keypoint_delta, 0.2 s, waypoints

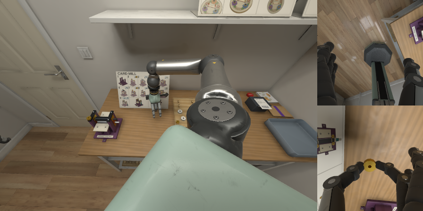R -27 600 513, 1 100 -3, 24 -3 -97, 18, tips 0 -20 145, 23 77 145, 0 16 146, -23 77 145. L -549 330 85, 0 100 0, 59 0 81, 126, tips 0 76 145, 23 -74 147, 0 -74 147, -23 -74 147. Base. Head -54 48. Camera 703, 0 75 67, 100 0 0

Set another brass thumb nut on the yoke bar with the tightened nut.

R386486476496499482512499522t500516494i500500500m500477489r500500500 L500500499499499501499500501 B500500500
